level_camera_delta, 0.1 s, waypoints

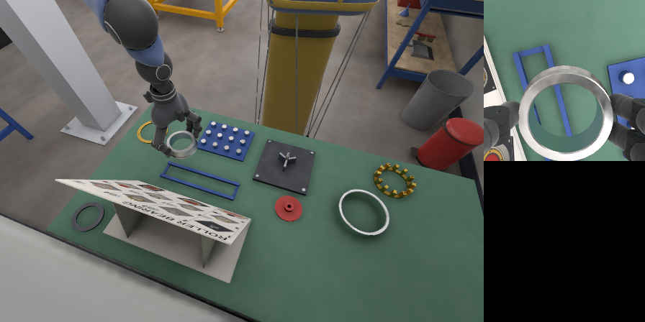R -195 560 454, -1 100 0, 60 1 80, 81, tips 0 -52 176, 15 52 178, -15 52 178. Base. Camera 707, 0 83 56, 100 0 0

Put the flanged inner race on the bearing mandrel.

R570500504501500500486t500526496i500479498m500479498
